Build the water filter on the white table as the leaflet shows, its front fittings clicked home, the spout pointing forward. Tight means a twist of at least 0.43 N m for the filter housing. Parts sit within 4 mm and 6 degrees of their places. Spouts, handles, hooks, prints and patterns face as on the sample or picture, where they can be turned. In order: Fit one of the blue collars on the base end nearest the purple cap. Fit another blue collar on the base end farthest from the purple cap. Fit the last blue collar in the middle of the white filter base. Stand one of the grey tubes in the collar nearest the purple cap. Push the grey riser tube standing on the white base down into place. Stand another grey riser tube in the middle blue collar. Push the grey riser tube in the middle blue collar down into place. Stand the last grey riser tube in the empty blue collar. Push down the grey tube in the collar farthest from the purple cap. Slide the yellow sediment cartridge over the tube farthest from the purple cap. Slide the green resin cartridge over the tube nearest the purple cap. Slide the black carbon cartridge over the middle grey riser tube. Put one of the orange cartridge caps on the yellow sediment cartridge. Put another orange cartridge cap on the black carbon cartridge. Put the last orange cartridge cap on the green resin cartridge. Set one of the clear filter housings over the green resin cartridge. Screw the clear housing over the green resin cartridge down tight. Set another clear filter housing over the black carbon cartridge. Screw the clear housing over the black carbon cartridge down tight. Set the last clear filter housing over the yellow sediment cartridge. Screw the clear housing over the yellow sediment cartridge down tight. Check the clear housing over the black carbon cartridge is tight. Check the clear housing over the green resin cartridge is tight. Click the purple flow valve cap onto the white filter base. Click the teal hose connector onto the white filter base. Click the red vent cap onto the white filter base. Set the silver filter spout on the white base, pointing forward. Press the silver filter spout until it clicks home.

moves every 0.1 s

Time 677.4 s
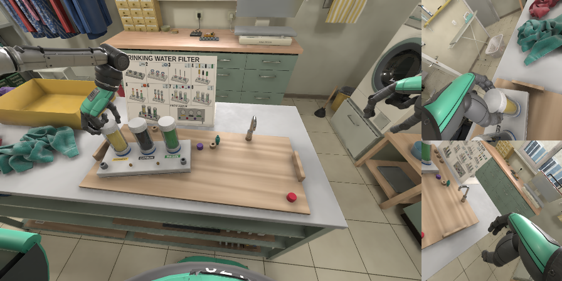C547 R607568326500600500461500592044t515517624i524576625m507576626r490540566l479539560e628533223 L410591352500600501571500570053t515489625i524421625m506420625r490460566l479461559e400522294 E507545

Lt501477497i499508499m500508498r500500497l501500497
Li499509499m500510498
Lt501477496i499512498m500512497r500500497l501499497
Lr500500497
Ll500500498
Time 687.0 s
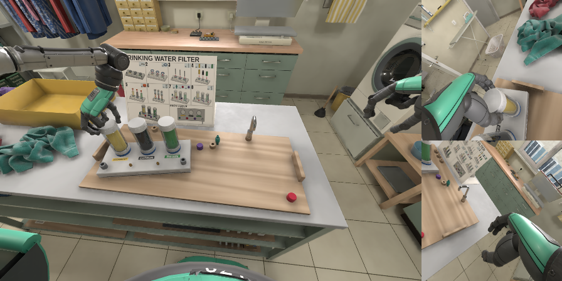C547 R607568326500600500461500592044t515517624i524576625m507576626r490540566l479539560e628533223 L410591352500600501571500570058t515490625i524418625m506417625r490460561l478460555e400522294 E507545

Lt500502500l501501503
Li499499500r500500502
Lr500500502l500500502
Lr500500502l500500502
Lt500498500i500503500m500503500r500499502
Lt500496500i500505500m500505500
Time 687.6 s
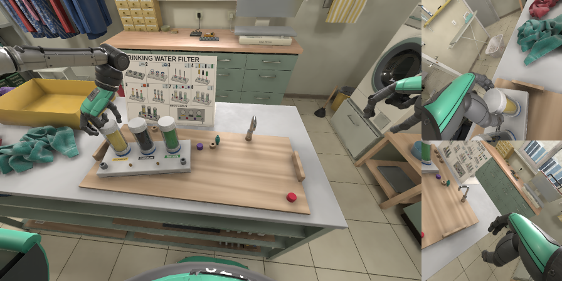C547 R607568326500600500461500592044t515517624i524576625m507576626r490540566l479539560e628533223 L410591352500600501571500570063t515492625i523414625m506414625r490460565l479461559e400522294 E507545

Lt500496500m500505500
Lt500496500i500505500m500505500
Lt500496500i500505500m500505500
Lt500496500i500505500m500505500
Li500501500m500502500
Lt500488499i500505500m500505499r500500498l500500498
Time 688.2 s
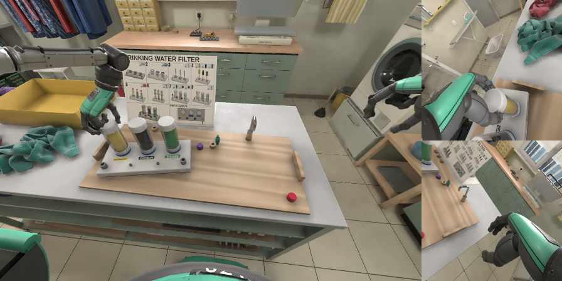C547 R607568326500600500461500592044t515517624i524576625m507576626r490540566l479539560e628533223 L410591352500600501571500570053t515489625i524421626m506420626r490460566l479461560e400522294 E507545

Lt501479497i499508499m500509497r500500497l501500497
Lt501478496i499510498m500510497
Lt501477496i499512498m500512497r500500497l501499497
Lr500500497
Ll500500498
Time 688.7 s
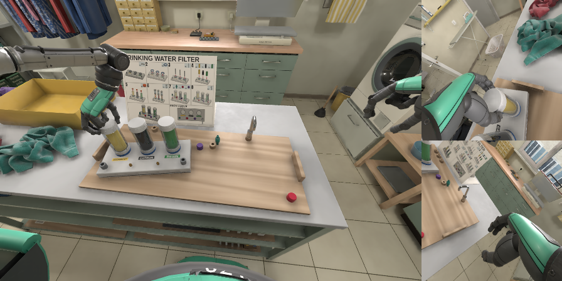C547 R607568326500600500461500592044t515517624i524576625m507576626r490540566l479539560e628533223 L410591352500600501571500570050t515486624i524421625m506421625r490460561l479460556e400522294 E507545

Lm500512497r500500497l500500498
hold
Lt501483498i499509499m500509498
Lt500494500i500503500m500503500r500500501
Lt500501500i500499500m500499500l500500501
Lt500501500i500499500m500499500
Lt500501500i500498500m500498500
Lt500502500i500498500m500498500
Lt500505500i500494500m500494500r500500501l500500501
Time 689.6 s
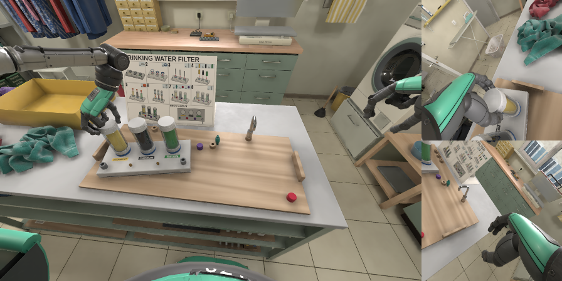C547 R607568326500600500461500592044t515517624i524576625m507576626r490540566l479539560e628533223 L410591352500600501571500570056t515489625i524419625m506418626r490460560l478460554e400522294 E507545

Lm500495500r500500502l500500502
Lt500503500m500497500r500501503
Lr500500502l500500502
Li499500500r500500502
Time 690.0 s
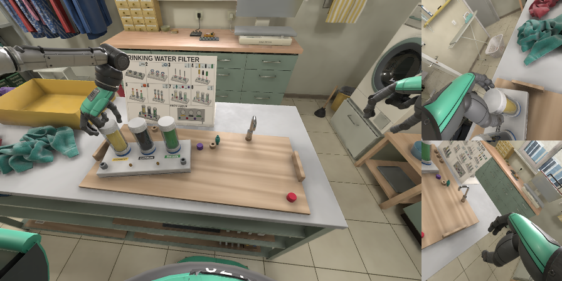C547 R607568326500600500461500592044t515517624i524576625m507576626r490540566l479539560e628533223 L410591352500600501571500570065t515493625i524414625m506414625r491460563l478460557e400522294 E507545

Lt500499500r500500502l500500502
Lt500498500i500503500m500503500r500500503l501501503
Lt500496500i500505500m500505500
Lt500496500i500505500m500505500
Lt500496500i500505500m500505500
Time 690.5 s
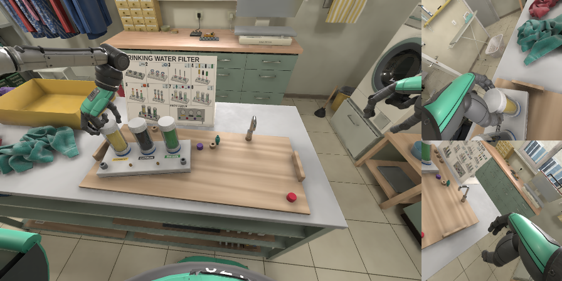C547 R607568326500600500461500592044t515517624i524576625m507576626r490540566l479539560e628533223 L410591352500600501571500570057t515490625i524418625m506418626r491460566l479461560e400522294 E507545

Lt500496500i500505500m500505500
Lt500496500i500505500m500502500
Lt500497500i500501500m500502499
Lt500488499i499505500m500506499r499499498l500499498
Lt501480497i499509499m500510498r500500497l500500497
Lt501478496i499510498m500511497l501500497
Lt501477496i499512498m500513497r500500497l501500497
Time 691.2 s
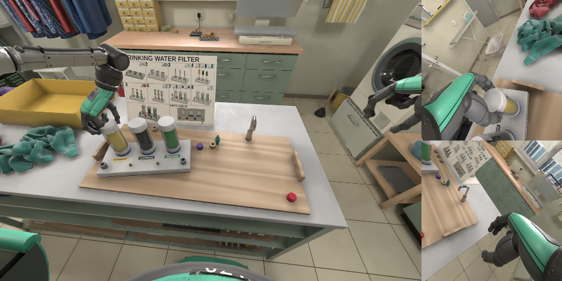C547 R607568326500600500461500592044t515517624i524576625m507576626r490540566l479539560e628533223 L410591352500600501571500570051t515486624i524421625m506421625r491460563l479461557e400522294 E507545

Li499513498r500500497
Ll500500498
Lr500500497l500500498
hold
Lt501483498i499509499m500509498
Lt500494500i500503500m500503500r500500501
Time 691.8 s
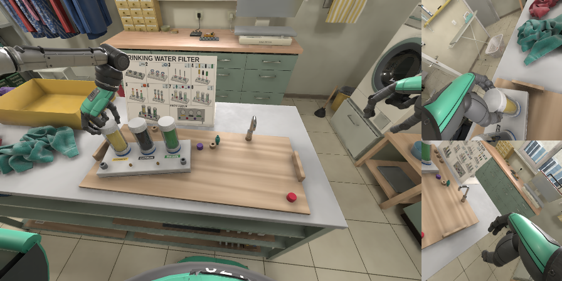C547 R607568326500600500461500592044t515517624i524576625m507576626r490540566l479539560e628533223 L410591352500600501571500570052t515488625i524421625m506421626r491460560l479461554e400522294 E507545

Lt500501500i500499500m500499500l500500501
Lt500501500i500499500m500499500
Lt500501500i500498500m500498500
Lt500502500i500498500m500498500
Lt500505500i500494500m500494500r500500501l500500501
Lr500500502l500500502
Lt500502500i499496500l500500503
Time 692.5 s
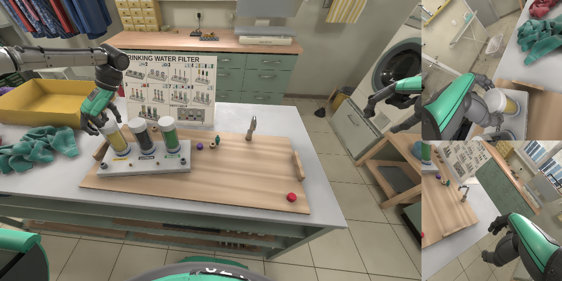C547 R607568326500600500461500592044t515517624i524576625m507576626r490540566l479539560e628533223 L410591352500600501571500570064t515493625i524414625m506414626r491460562l478461556e400522294 E507545

Lm500499500r500500502
Lr500500502
Ll500500502
Lt500498500i500503500m500503500r499499503
Lt500496500i500505500m500505500
Lt500496500m500505500
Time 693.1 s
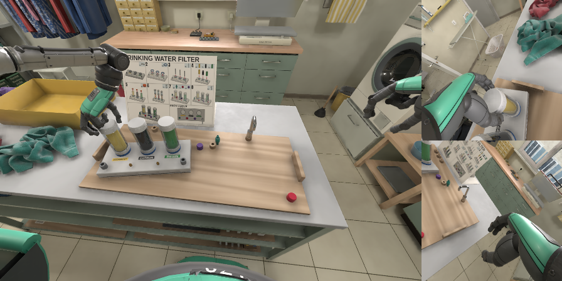C547 R607568326500600500461500592044t515517624i524576625m507576626r490540566l479539560e628533223 L410591352500600501571500570060t515491625i523416625m506416626r490460566l478461559e400522294 E507545

Lt500496500i500505500m500505500
Lt500496500i500505500m500505500
Lt500496500i500505500m500505500
Li500501500m500502499
Lt500488498i500505499m500505498r500500498l501500498
Lt501479497i499509499m500509498r500500497
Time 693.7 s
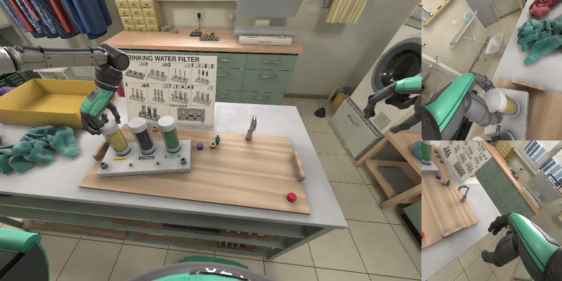C547 R607568326500600500461500592044t515517624i524576625m507576626r490540566l479539560e628533223 L410591352500600501571500570053t515488625i524421625m506420625r490460566l478461559e400522294 E507545

Lt501478497i499510499m500510498l501500497
Lt501477496i499512498m500512497r500500497
Lm500513497r500500497l501500498
Ll501500498
Lr500500497l500500498
hold
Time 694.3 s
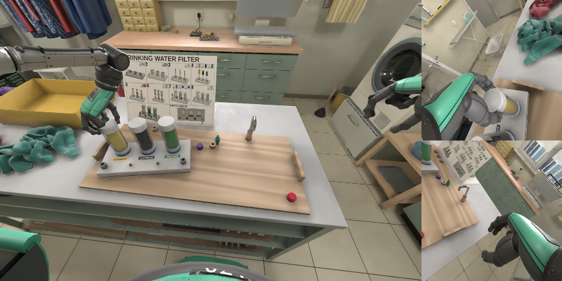C547 R607568326500600500461500592044t515517624i524576625m507576626r490540566l479539560e628533223 L410591352500600501571500570050t515487624i524422625m506421625r490460560l479460554e400522294 E507545

Lt501483498i499509499m500509498l500500499
Lt500494500i500503500m500503500r500500501l501500500
Lt500501500i500499500m500499500l501500501
Lt500501500i500499500m500499500
Lt500501500i500498500m500498500
Lt500502500i500498500m500498500
Lt500505500i500494500m500494500r500500501l500500501
Lm500495500r500500502l500500502
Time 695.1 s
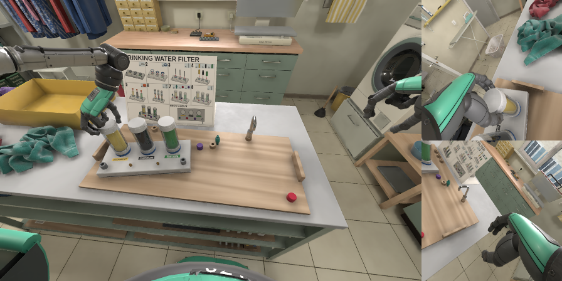C547 R607568326500600500461500592044t515517624i524576625m507576626r490540566l479539560e628533223 L410591352500600501571500570061t515492625i524416625m506416625r490460561l479460555e400522294 E507545

Lt500502500r500499503l500501502
Lr500499503l500501502
Lr500500502l500500502
Li499500500r500500502l500500502
Lt500498500i499503500m500503500
Lt500496500i500505500m500505500
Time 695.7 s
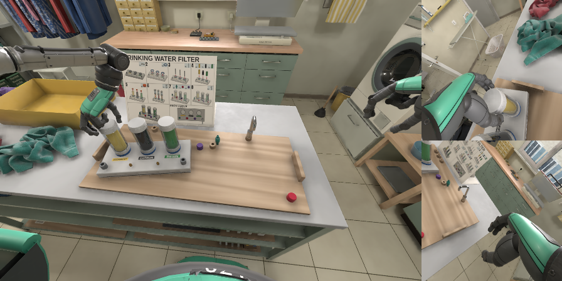C547 R607568326500600500461500592044t515517624i524576625m507576626r490540566l479539560e628533223 L410591352500600501571500570063t515492625i524414625m506414625r490459565l478461559e400522294 E507545

Lt500496500i500505500m500505500r500500501
Lt500496500i500505500m500505500
Lt500496500i500505500m500505500
Lt500496500i500505500m500505500
Li500502500m500502500
Lt501488499i499505500m500505499r500500497l501499498
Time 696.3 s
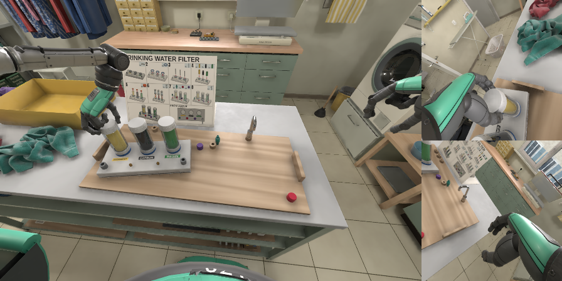C547 R607568326500600500461500592044t515517624i524576625m507576626r490540566l479539560e628533223 L410591352500600501571500570053t515489625i524421625m506420626r490460566l478461559e400522294 E507545

Lt501479497i499509499m500509497
Lt501478496m500510497r500500497l501499497
Lt501477496i499512498m500512497r500500497
Lr500500497l500500498
Lr500500497l500500498
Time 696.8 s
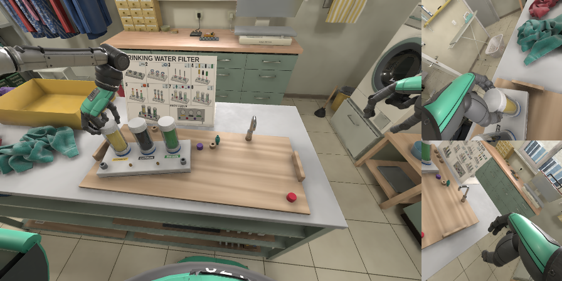C547 R607568326500600500461500592044t515517624i524576625m507576626r490540566l479539560e628533223 L410591352500600501571500570050t515486624i524421625m506421625r490459562l479460556e400522294 E507545

Lm500512497r500500497l500500498
hold
Lt501483498i499509499m500509498l500500499
Lt500494500i500503500m500503500r500500501
Lt500501500i500499500m500499500l500500501
Lt500501500i500499500m500499500
Lt500501500i500498500m500498500
Lt500502500i500498500m500498500
Lt500505500i500494500m500494500r500500501l500500501
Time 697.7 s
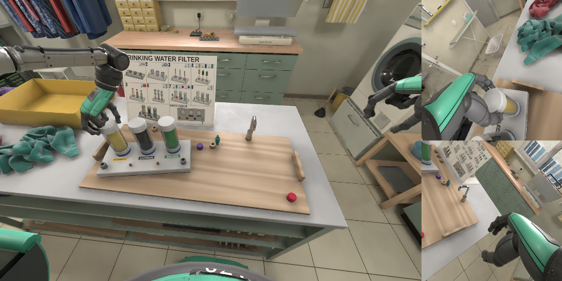C547 R607568326500600500461500592044t515517624i524576625m507576626r490540566l479539560e628533223 L410591352500600501571500570056t515490625i524419626m506418626r490460560l478460554e400522294 E507545

Lr500500502l501501502
Lt500503500m500497500r500501503l501501503
Lr500501503
Ll500500502
Lt500499500r500500502l500500502
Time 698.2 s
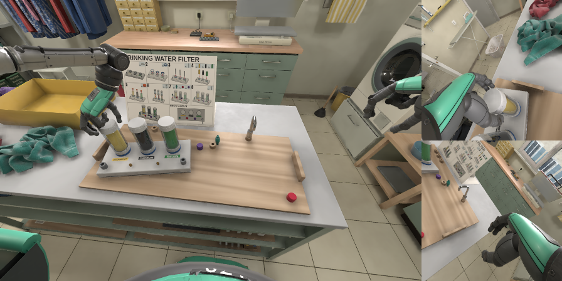C547 R607568326500600500461500592044t515517624i524576625m507576626r490540566l479539560e628533223 L410591352500600501571500570065t515493625i524414626m506414626r491461564l479461558e400522294 E507545

Lt500498500i499502500m500503500r499499502l500500502
Lt500496500i499504500m500505500
Lt500496500i500504500m500505500
Lt500496500i500504500m500505500
Lt500496500i500505500m500505500
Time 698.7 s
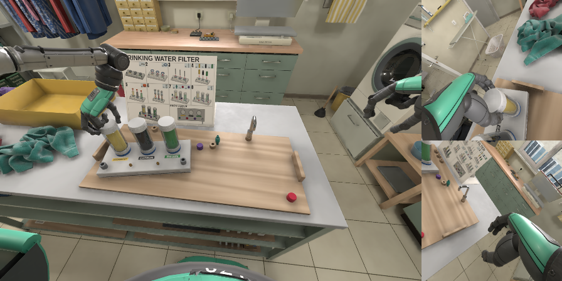C547 R607568326500600500461500592044t515517624i524576625m507576626r490540566l479539560e628533223 L410591352500600501571500570054t515489625i524419626m506420626r490460566l479461560e400522294 E507545

Lt500496500i500505500m500502500
Lt500501500i500505500m500500499
Lt500496500i500502500m500503499
Lt501487498i499505499m500508498r500500498l500500498
Lt501478497i499509499m500511498r500500497
Lt501478497i499510499m500511498l501500497
Lt501477496i499512498m500513497r500500497
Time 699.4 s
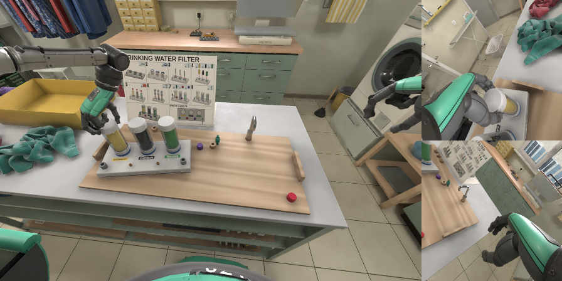C547 R607568326500600500461500592044t515517624i524576625m507576626r490540566l479539560e628533223 L410591352500600501571500570051t515487624i524421626m506421625r490460563l479461557e400522294 E507545

Lr500500497l501499497
hold
Lr500500497l500500498
Lt501483498i499508499m500509498l500500499
Lt500494500i500503500m500503500r500499500
Lt500501500i500499500m500499500r500500502l500500501
Lt500501500i500499500m500499500
Lt500502500i500498500m500498500
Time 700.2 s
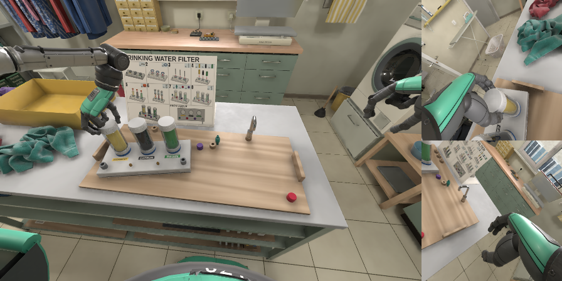C547 R607568326500600500461500592044t515517624i524576625m507576626r490540566l479539560e628533223 L410591352500600501571500570055t515489625i524419625m506419626r490460561l478460555e400522294 E507545

Lt500502500i500498500m500498500
Lt500505500i500494500m500494500l501500501
Lt500504500r500500502l500500502
Lt500502500r500499503l501501502
Lm500499500r500499503l500501502
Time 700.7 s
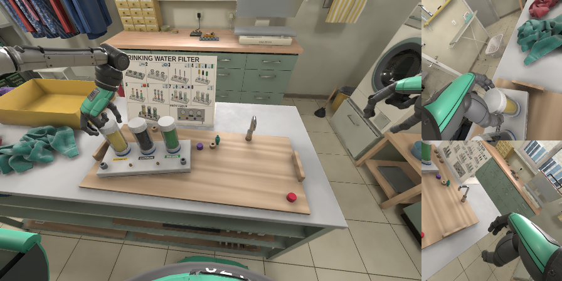C547 R607568326500600500461500592044t515517624i524576625m507576626r490540566l479539560e628533223 L410591352500600501571500570064t515493625i524414625m506414625r490460564l479461557e400522294 E507545

Lr500500502l500500502
Lr500500502l500500502
Lt500498500i500503500m500503500
Lt500496500i500505500m500505500
Lt500496500m500505500
Lt500496500i500505500m500505500
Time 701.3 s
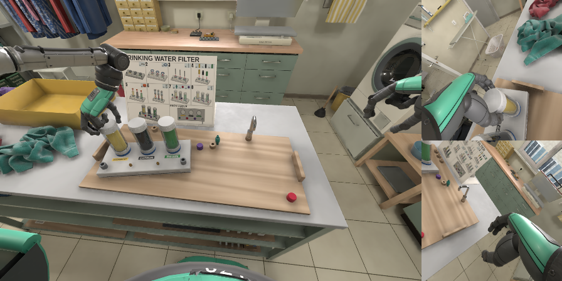C547 R607568326500600500461500592044t515517624i524576625m507576626r490540566l479539560e628533223 L410591352500600501571500570057t515490625i524418625m506418626r490460566l479461559e400522294 E507545

Lt500496500i500505500m500505500
Lt500496500i500505500m500505500
Lt500498500i499502500m500502500
Lt500489499i499505500m500505499r500500498l500499499
Lt501480497i499508498m500509497r500500497l501500497
Lt501478496i499510498m500510497l501499497
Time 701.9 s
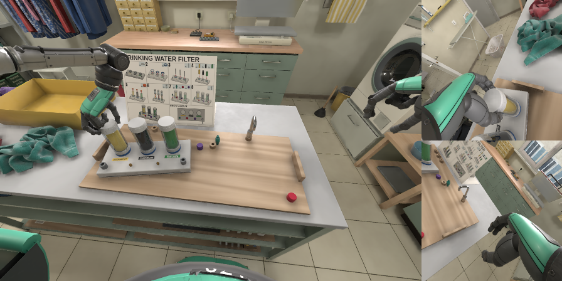C547 R607568326500600500461500592044t515517624i524576625m507576626r490540566l479539560e628533223 L410591352500600501571500570051t515487624i524421625m506421625r490460564l479461557e400522294 E507545

Lt501477496i499512498m500512497r500500497
Lr500500497l501499498
Ll500500498
Lr500500497l500500498
hold
Lt501483498i499509499m500509498l500500499
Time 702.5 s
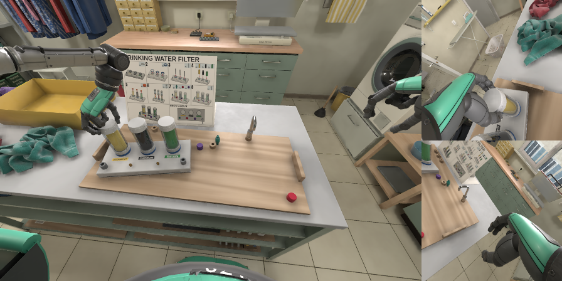C547 R607568326500600500461500592044t515517624i524576625m507576626r490540566l479539560e628533223 L410591352500600501571500570050t515487624i524422625m506421625r490460559l479460554e400522294 E507545

Lt500494500i500503500m500503500r500500501
Lt500501500i500499500m500499500l500500501
Lt500501500i500499500m500499500
Lt500501500i500498500m500498500
Lt500502500i500498500m500498500
Lt500505500i500494500m500494500r500500501l501500501
Lr500500502l500500502
Lt500503500i499496500r500499503l500500503
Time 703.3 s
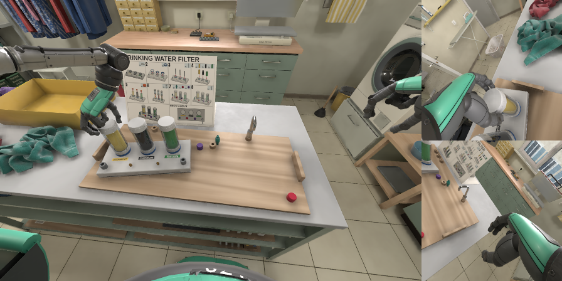C547 R607568326500600500461500592044t515517624i524576625m507576626r490540566l479539560e628533223 L410591352500600501571500570063t515492625i525415625m506415626r490460561l479460556e400522294 E507545

Lm500499500r500499503l500500502
Lr500500502l500500502
Lt500499500r500500502
Lt500497500i500503500m501503500r500501502l500501502
Lt500495500i500505500m501505500
